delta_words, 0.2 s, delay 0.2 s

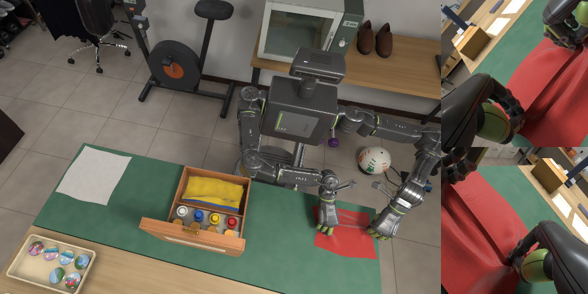R 447 1089 322, 0 100 -4, 12 -4 -99, 0, tips 11 55 117, 21 45 124, 4 71 124, -13 55 122, -28 57 109. L 614 1066 289, -2 100 -2, 56 3 83, 0, tips 18 -38 122, 22 -50 125, 7 -46 125, -13 -47 121, -28 -49 109. Base. Camera 1864, 1 84 54, 100 -1 0

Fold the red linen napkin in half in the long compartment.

R left 2 up 1 away 1 tipaway 0t507513493i498485492m500496499r500500500l500500500 L right 1 tipaway 0t500477490i498515492m497508495r500500500l500500500 B500500500
